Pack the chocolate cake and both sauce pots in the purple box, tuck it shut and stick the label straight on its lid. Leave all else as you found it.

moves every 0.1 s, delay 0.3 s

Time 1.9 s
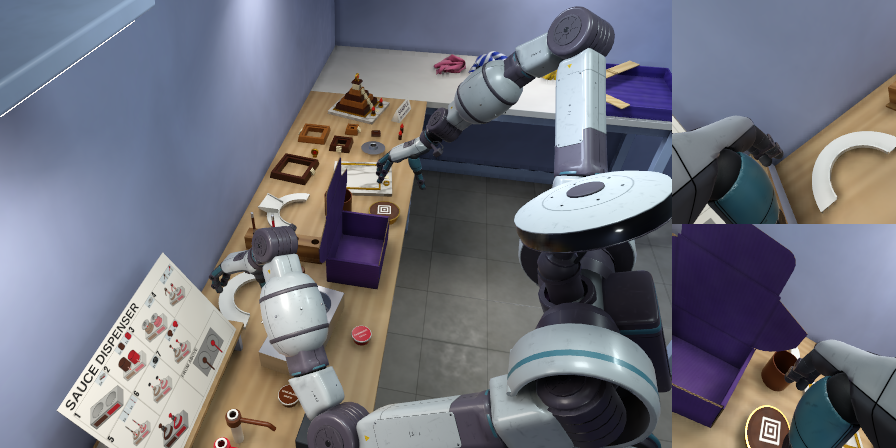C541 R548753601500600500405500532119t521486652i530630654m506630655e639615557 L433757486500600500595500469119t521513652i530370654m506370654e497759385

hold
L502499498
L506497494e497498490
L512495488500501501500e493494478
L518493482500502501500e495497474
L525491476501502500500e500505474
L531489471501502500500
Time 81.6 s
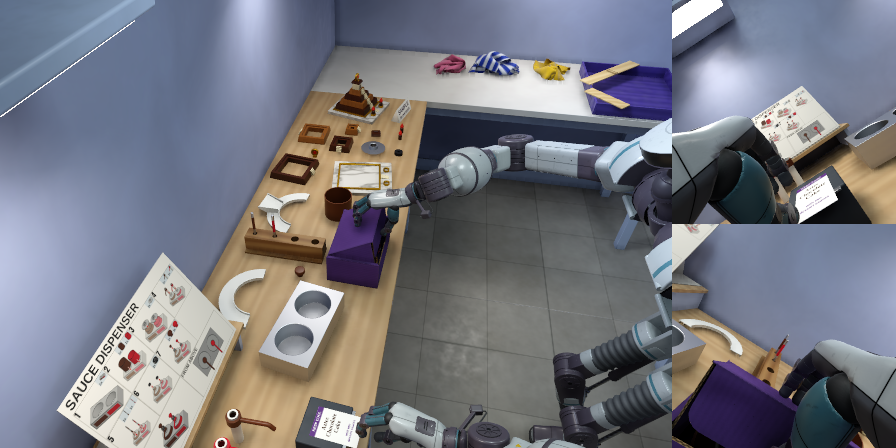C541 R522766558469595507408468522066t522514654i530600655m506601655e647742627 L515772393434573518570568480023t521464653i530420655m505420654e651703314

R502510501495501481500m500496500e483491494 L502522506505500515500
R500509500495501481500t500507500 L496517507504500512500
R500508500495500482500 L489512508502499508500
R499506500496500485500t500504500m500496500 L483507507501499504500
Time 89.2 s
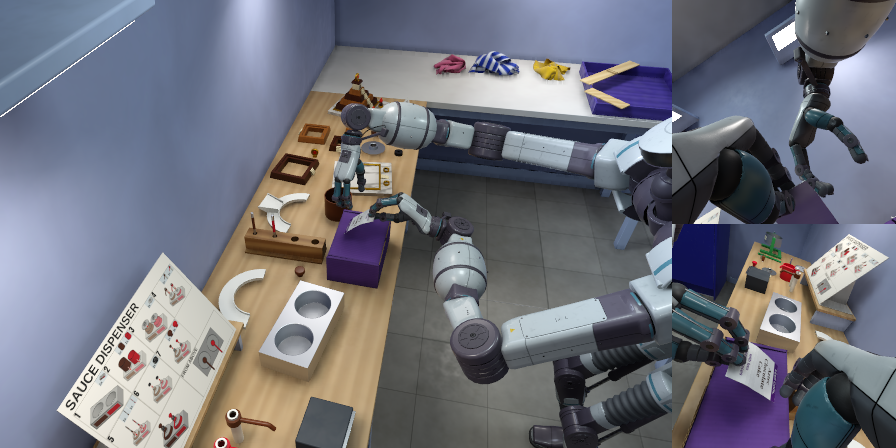C541 R508753582519598503447513416065t521516653i530601654m506600654e616720610 L524753559411540521539591490000t521450653i529435655m506432654e577747429

hold
hold
R500500501
hold
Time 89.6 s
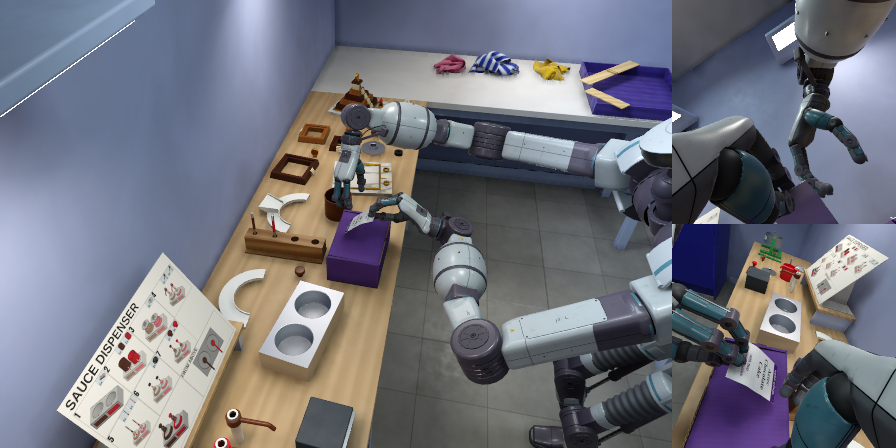C541 R508753582519598503447513416065t521516653i530601654m506600654e617720610 L524753559411540522539591490000t521450653i529435655m506432654e577747429

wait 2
R500501498 L499505500500499500500
R501502496499500499500 L498510500501497500500
R502504492499500497500 L498517501500496499500
R502506490499500496500 L498521501500496499500e505509509
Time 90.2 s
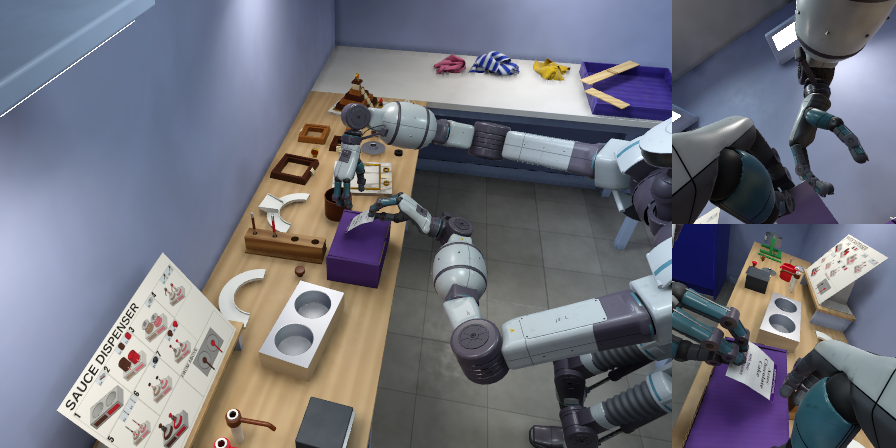C541 R508753583519598503447513416065t521516653i530601654m506600654e617720610 L524753559411540522539591490000t521450653i529435655m506432654e577747429

R502507489499500496500 L500521500500497498500t503490497i500507497m500504498e504508506
R502506488499500496500 L501521499499499496500e504508502
R502506487498499495500 L503519499499500494500e504507500
R502506487498499495500 L502515499499500493500
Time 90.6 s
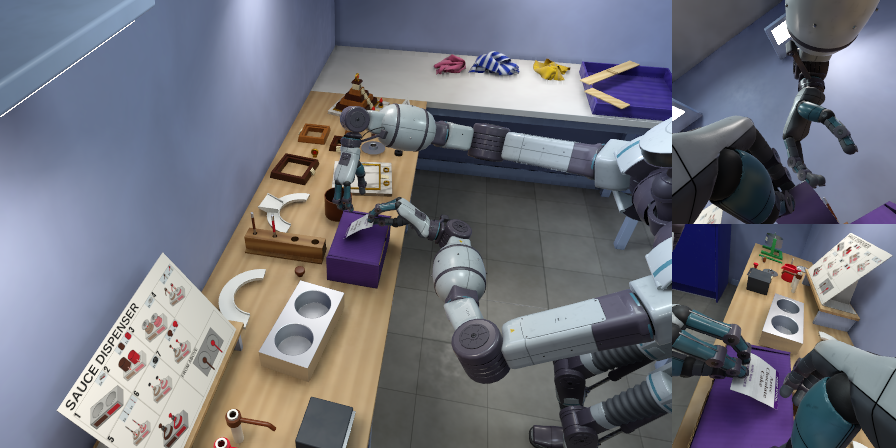C541 R509754579523597502447514416065t521516653i530601654m506600654e616720609 L523759559411541517541591492000t521450653i529435655m506432654e579751432

R502508488499500496500 L501513500498500490500
R502509489499500497500 L500510501497500488500
R502513492499500497500 L499506501498500490500
R501517495499500498500 L499503500499500493500
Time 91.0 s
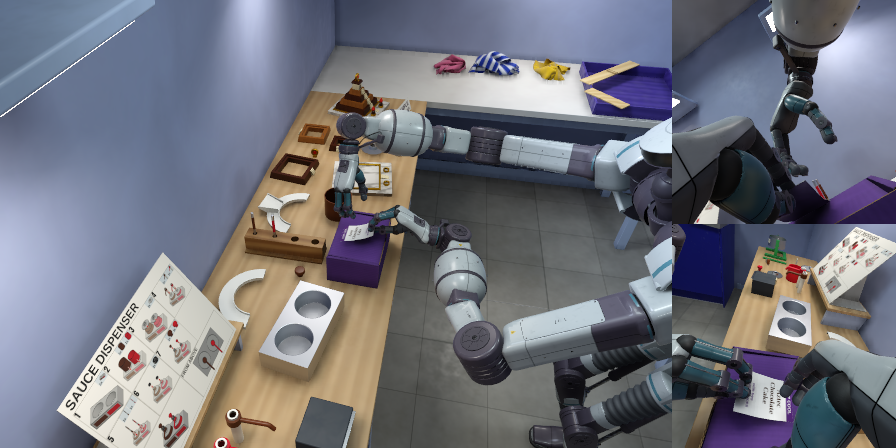C541 R510757574529596500449516415065t521516653i530601654m506600654e613721606 L524768559414548516548588492000t522450653i530434655m506432654e580754432

R501521497 L499501500499500496500
R500521499 L500500500
R500517501
R500511501
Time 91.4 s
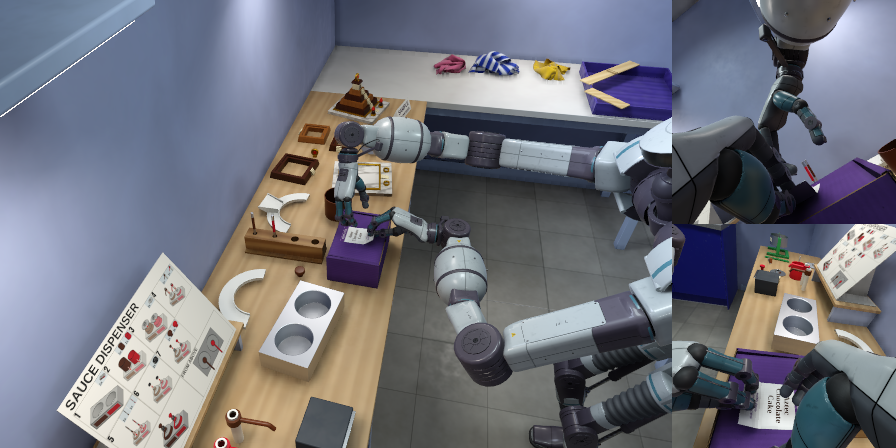C541 R511763570533594499450517415065t521516653i530601654m506600654e612724604 L524772559422561514560580490000t522450653i530434655m506432654e581755432

R500507500
R501506500m500501501
hold
hold
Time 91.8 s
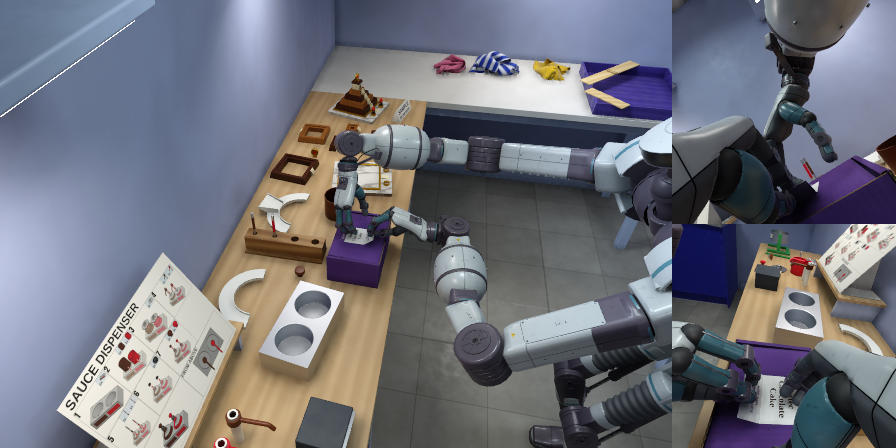C541 R511770570533594499450517415064t521516653i530601654m506600654e613728603 L524772559423562514561579489000t522450653i530434655m506432654e581754432

Rm499503502 L499500500500500499500t501495498i500504499m500502499
Rm499504502 L499499500499500497500t501500500i500501500m500501500e497495500
Rm499504503 L498498501498500494500t500501500i500499500m500499500e496494501
Rm500505503 L497498501498500491500
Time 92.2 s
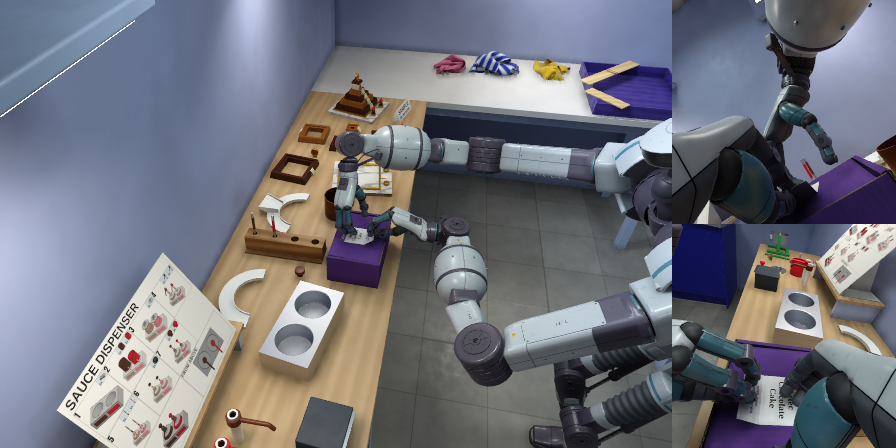C541 R511770570532595498450516415064t521516653i530601654m506598653e613728603 L524772559423562514561579489000t522450653i530434655m506432654e581754432

L497499501498500489500t500501500i500498500m500498500
L495499501498500488500t500502500m500498500
Rm500506502 L495499502498500488500t500506500i500495500m500495500e496491503
L494499502497500488500t500512500i500490499m500491500
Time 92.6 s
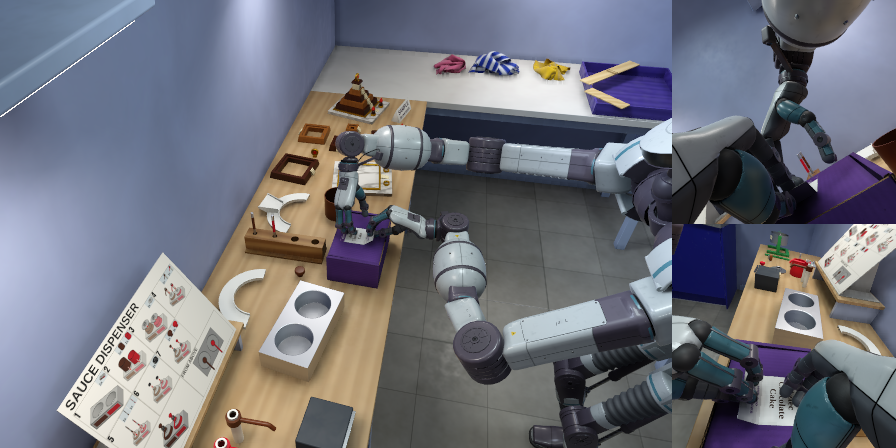C541 R511770570532595498449516415064t521516653i530601654m506599654e613728603 L524771559428568513567573488000t522451653i530433655m506431654e580753432

L494499502497500488500t500517500i500488499m500489500
L495501501498500488500t500519500i500487500m500488501
Rm499507502 L496500501498500489500t500518500i500490501m500490501
L497499501498500490500t500517500m500494501
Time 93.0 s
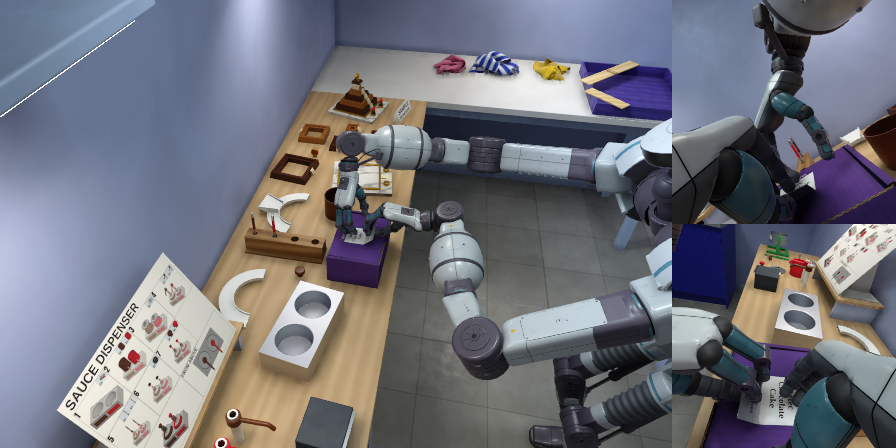C541 R511770570532595498449516415064t521516653i530601654m506599654e614728604 L523771559441580511579560486008t521456653i530429655m506426654e578750434

L499500501498500491500t499516500i500497500m500498500
Rm499508502 L500500501498500492500t499514501e497494503
L501500500499500493500
Rm498509502 L503500500499501494500
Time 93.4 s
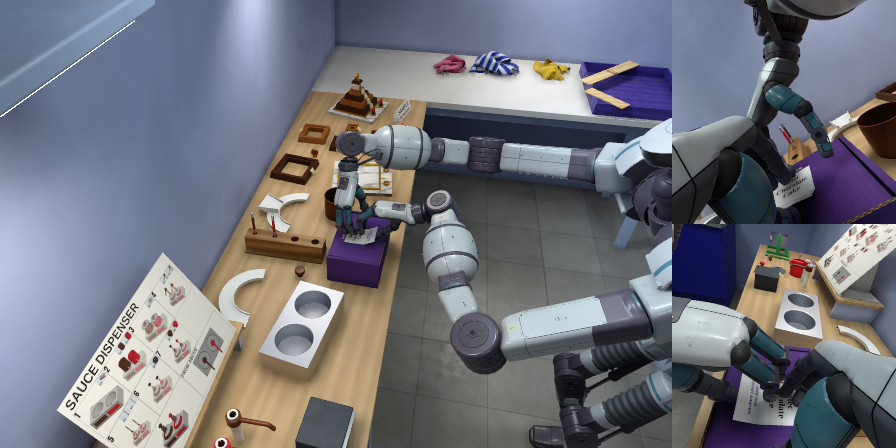C541 R511770570532595498450516415064t521516653i530601654m506599654e614728604 L521771559455589508588546485034t522469652i530415655m506413655e578748436

L504501500499501495500t499508501
L504501499499500497500t499503501
Rm499509501 L507499498t500500501
L511497498t500497501
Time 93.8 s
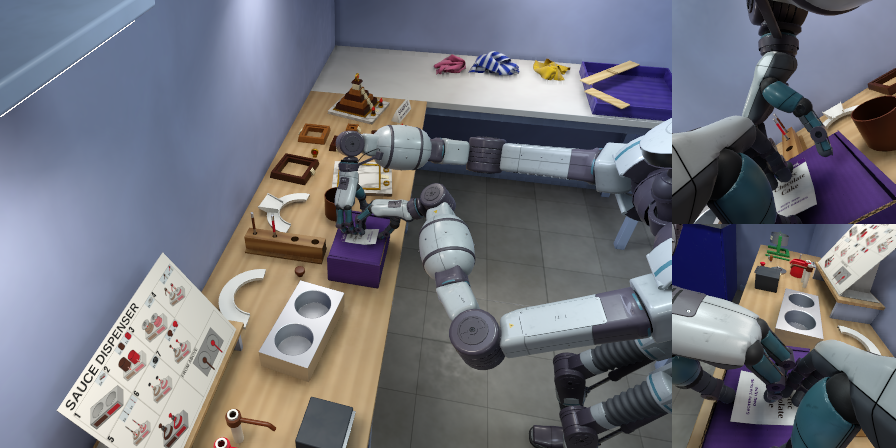C541 R511770570532595498450516415064t521516653i530601654m506599654e614728604 L522771559465593507592536483044t521478652i530414655m506414654e577746437

L516493497500500503500t500492501e499499496
L518489496501500504500t500491500e499498495
Rm498509502 L515490496501499504500e499499497
L510494498500500503500
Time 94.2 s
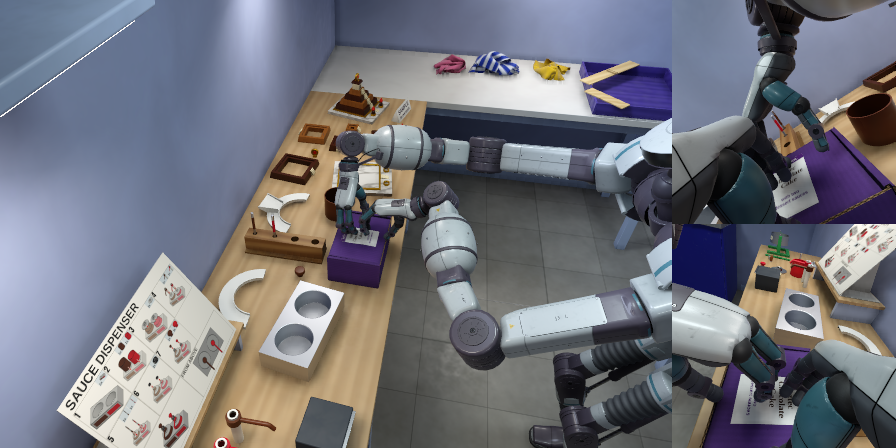C541 R511770570532595498450516415065t521516653i530601654m506600654e614729604 L526770558467594506593533483045t521480653i530414655m506414654e577747436

L504498500
L500499501500500500500
Rm499509503
hold
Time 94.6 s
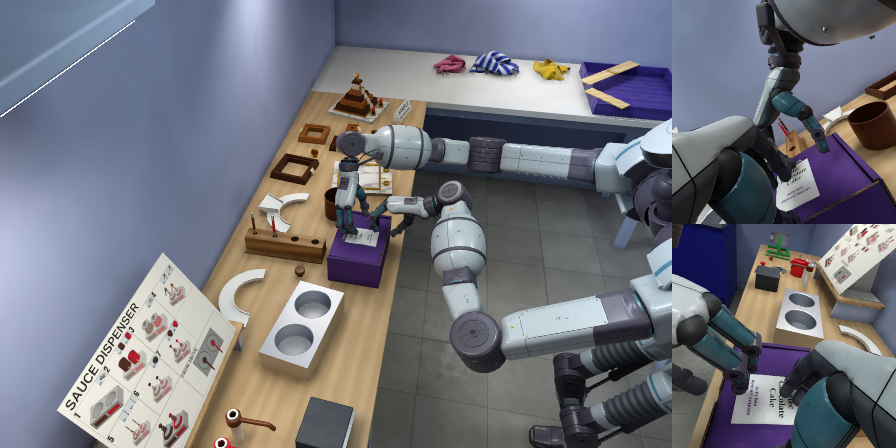C541 R512770570532595498450516415065t521516653i530601654m506600654e614729604 L533766557461592507591539484037t521471653i530414655m506414654e576746435

hold
hold
Rm499510502
L498502500
hold
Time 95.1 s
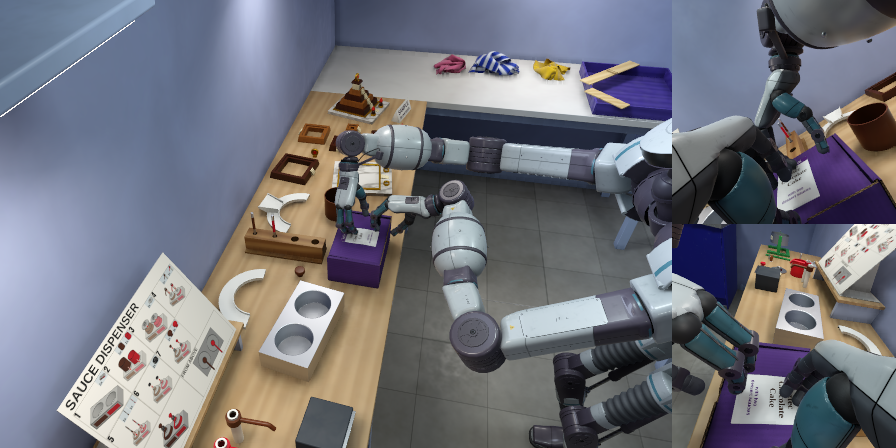C541 R511770570532595498450516415065t521516653i530601654m506600655e613728604 L533765557461592507590539484037t521471653i530414655m506414654e576746435

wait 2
R501502499501500498500 L500495492t500503500i500496500m500496500
R504498498502500497500 L502489482t500507500i500493500m500493500
R514497495e509499510 L505483469t500510500i500490500m500490500e497494472
R523498492 L507482459500501499500t500511500i500489500m500489500e497493462
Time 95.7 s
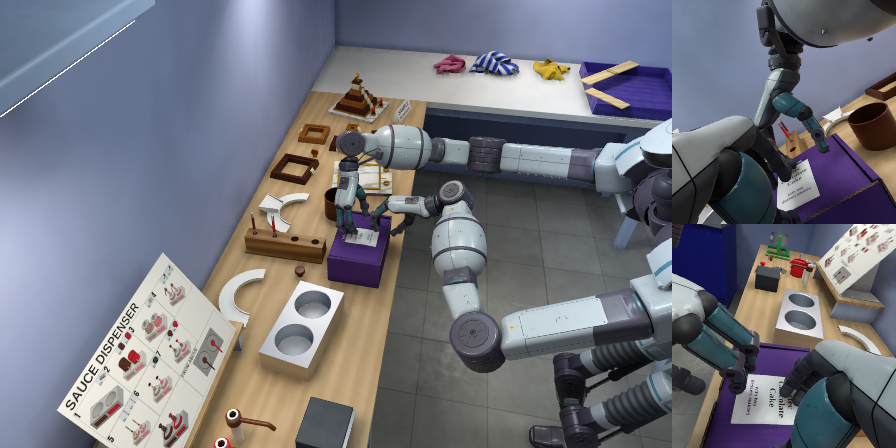C541 R511770570532595498450516415065t521516653i530601654m506600655e614729604 L533766557461592507590539484037t521471653i530414655m506414654e576746435

R521504494 L508483453t500512500i500489500m500489500e499494455
R513509497m501495499 L508488450499502498500t500512500i500489500m500489500e502496452
R506511499m501494499 L506490449499502497500t500512500i500489500m500489500e504495450
R502511500m501492499 L506492449499502497500t500510500i500490500m500490500e507494450
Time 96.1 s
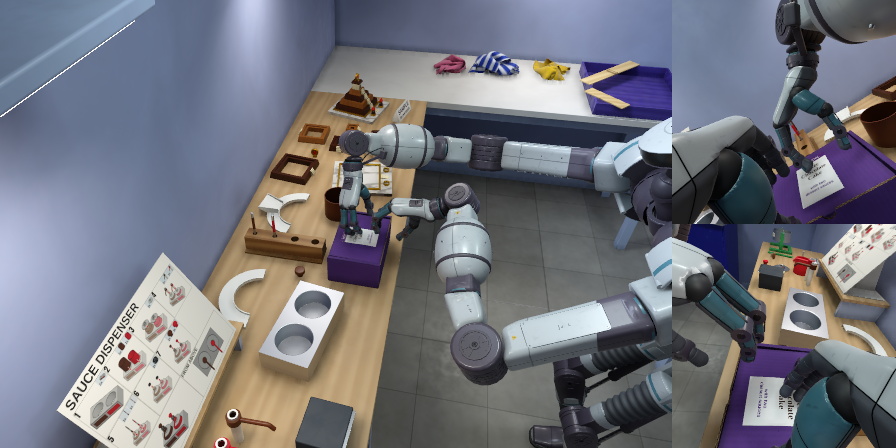C541 R517768569534594500450518415069t521516653i530601654m505609657e617729608 L535759545462592508590539483056t521480653i530404655m506404655e576744423

R502505501m500493499 L506491450e509493450
R505499501m500494500 L506490452499501498500e510492452
R514495499m500496500 L506493461499501498500e509493460
R521493496m500499500 L504494473499501498500e508494472
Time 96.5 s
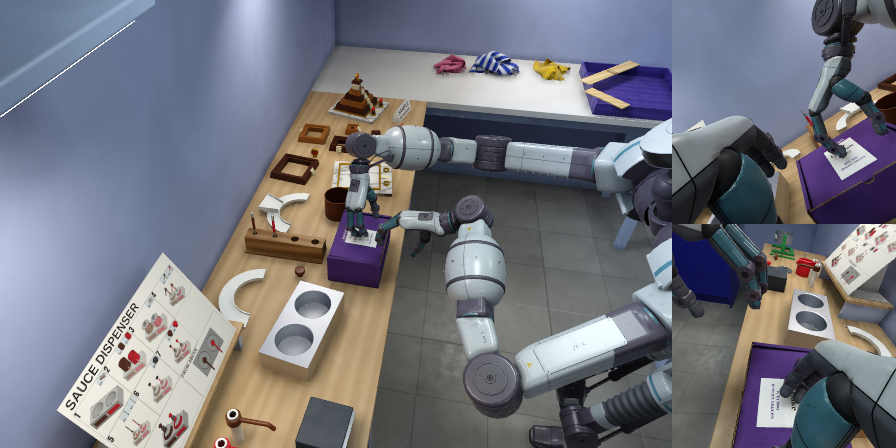C541 R520770567533594499450517415067t521515653i530601654m506604654e621731610 L539754523464593508591537480083t521494654i530390655m506390655e578742401

R521500495m500501500 L502497486e504496486
R515507496m500502500 L501499496
R508512499
R501508500
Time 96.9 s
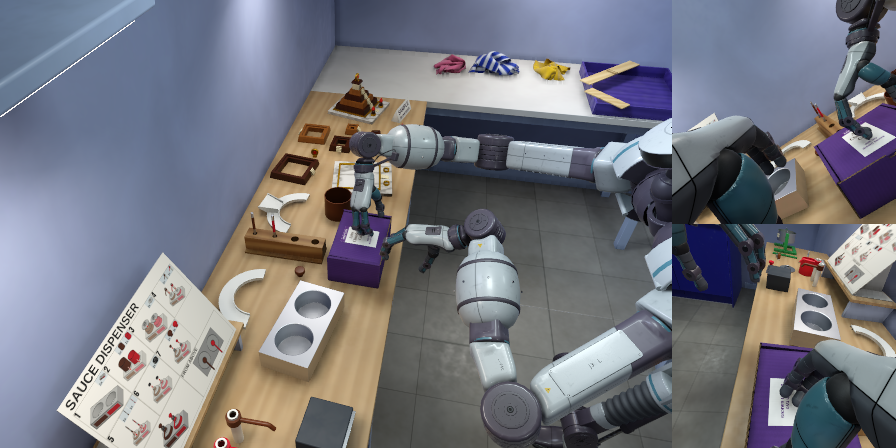C541 R526768567534594500450518415064t521515653i530601654m506598654e624732614 L542751507466594508591535478090t521497653i530387655m506387654e583740384

R500507500
hold
R500505501m499503502
Rm499504502
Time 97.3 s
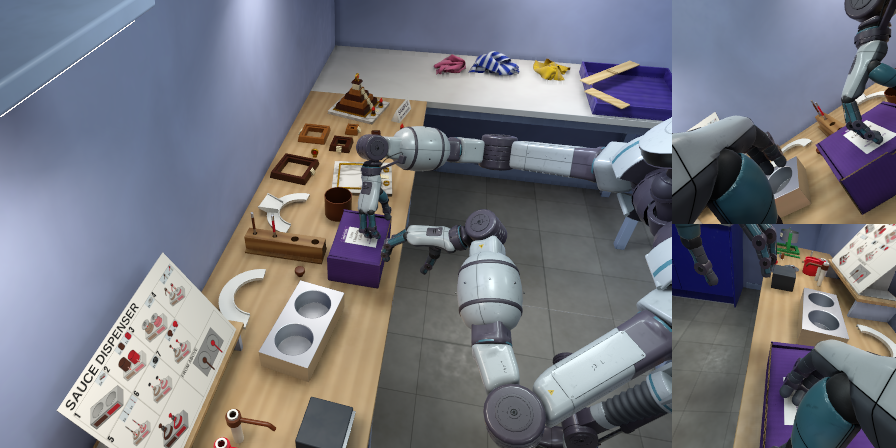C541 R530771566534594500450518415064t521516653i530601654m507599653e628734616 L542750505467594508591534478090t521497653i530387655m506387654e583739383

Rm499504503
Rm499505503
L499500500
Rm499506503
Rm499507502
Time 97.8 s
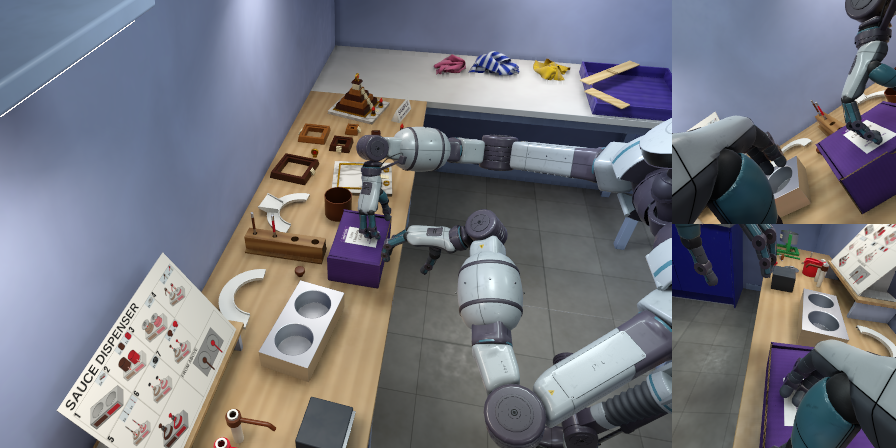C541 R530771566534594500450517415064t521516653i530601654m506598653e628735616 L543750505467594508591534478090t521497653i530387655m506387654e583739383

Rm499507502
Rm499508502
hold
R500503501t500497500i500503500m498512502
R500497501t500494500i500506500m498517502
R501488503501501499500t500490500i500509500m499521501
R503479508501502501500t500489500i500510500m499521499
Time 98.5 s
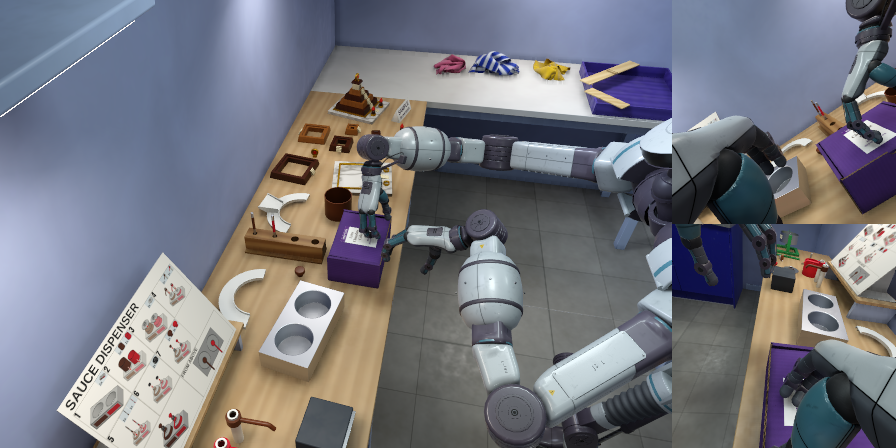C541 R530770566533594499450517415064t521516653i530601654m506599654e628735616 L543750505467594508591534478090t521497653i530387655m506387654e583739383

R509474518501505505500m501505498
R516475529502509508500m501496499
R521478538502512511500m501492500e546491535
R522480541502513512500m501494500
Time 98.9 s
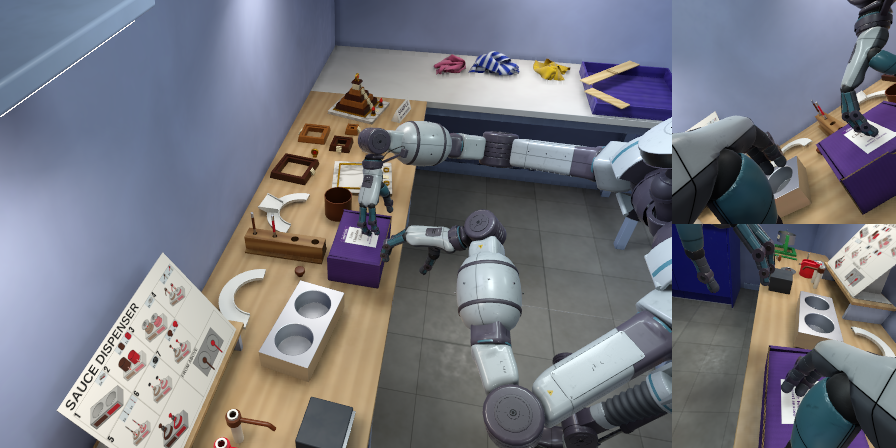C541 R530764568532595500448518417091t521505653i530611655m504622655e629733618 L542750505467594508591534478090t521497653i530387655m506387654e583739383

R522481540502513512500
R521483538503512511500
R518485533502510510500
R513489524501508507500
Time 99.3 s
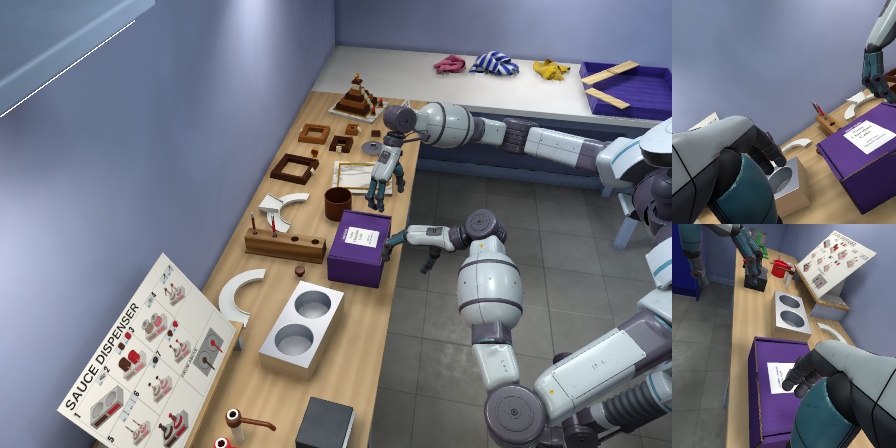C541 R538755585516599499431510428091t521502653i530613655m506614655e647729632 L543750506467594508591534478090t521497653i530387655m506387654e583739383

R507495514501505504500 L500500500
R502498505
hold
hold
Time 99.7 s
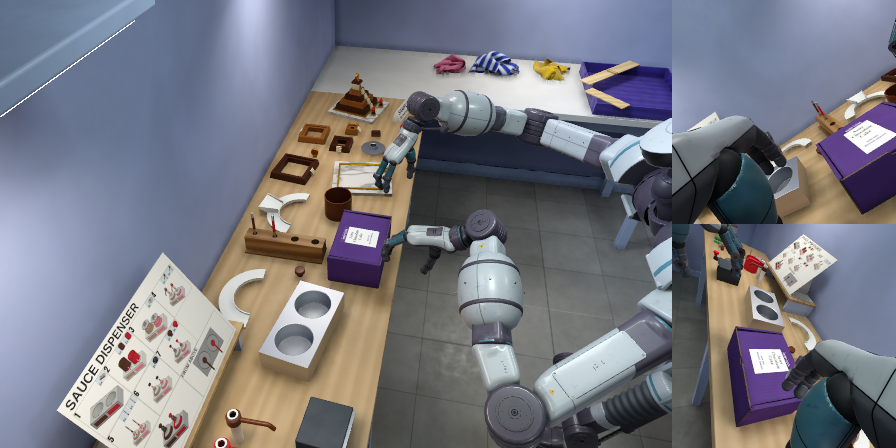C541 R544749597503600500421502439091t521502653i530613655m506614654e665726642 L543750505467594508591534478090t521497653i530387655m506387654e583739383

hold
hold
hold
R500500499
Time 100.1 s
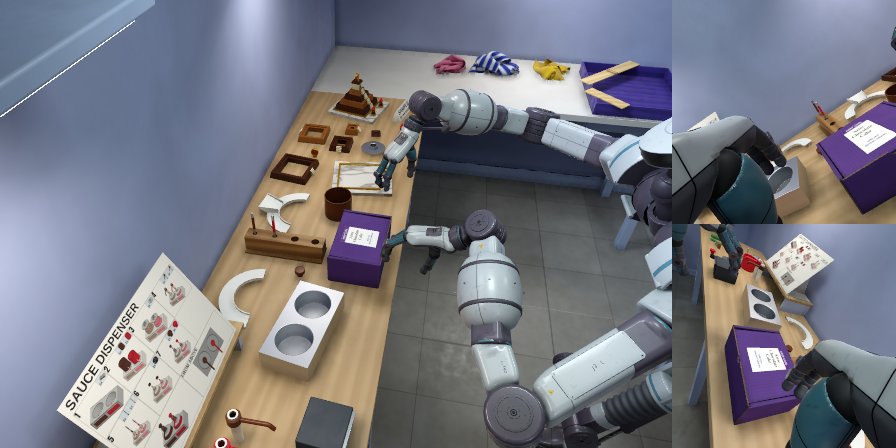C541 R544749598502600500421502439091t521502653i530613655m506614654e667725642 L542750505467594508591534478090t521497653i530387655m506387654e583739383

hold
R500501499
hold
hold
hold
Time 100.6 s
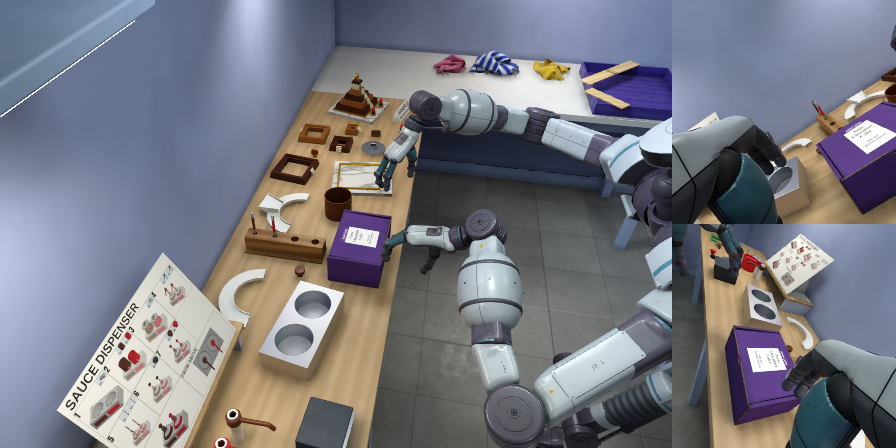C541 R544749598502600500421502439091t521502653i530613655m506614654e667725642 L542750505467594508591534478090t521497653i530387655m506387654e583739383

hold
hold
hold
hold
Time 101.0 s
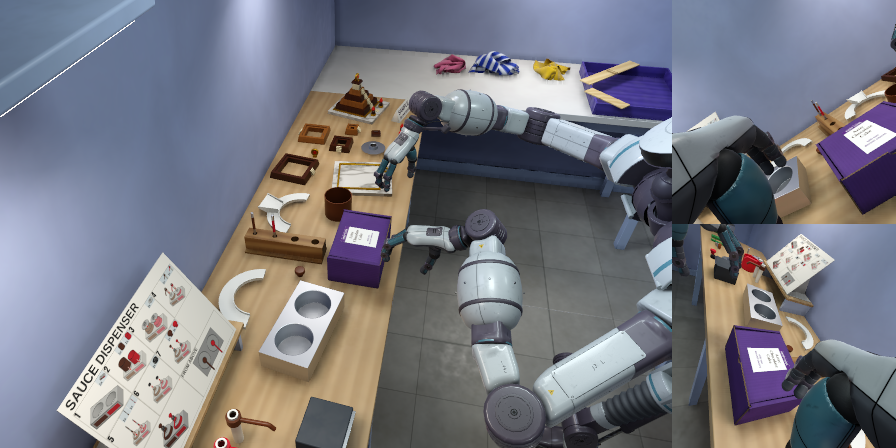C541 R544749597502600500421502439091t521502653i530613655m506614654e667725642 L542750505467594508591534478090t521497653i530387655m506387654e583739383

hold
hold
hold
hold
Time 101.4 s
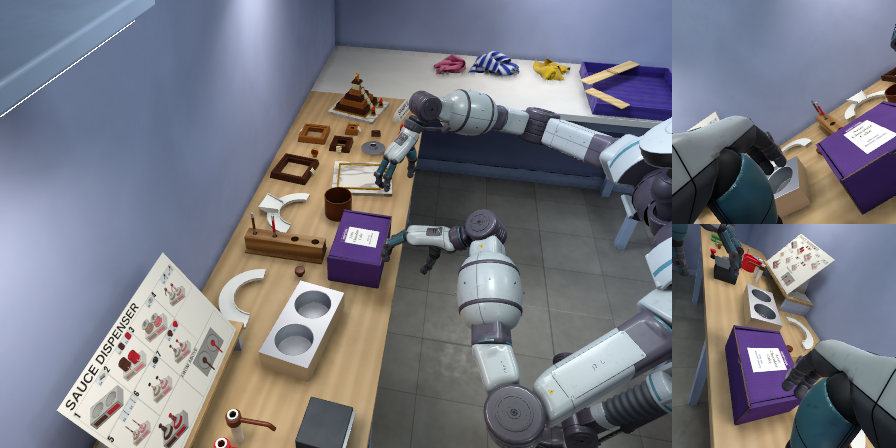C541 R544749597502600500421502439091t521502653i530613655m506614654e667725642 L542750505467594508591534478090t521497653i530387655m506387654e583739383

done
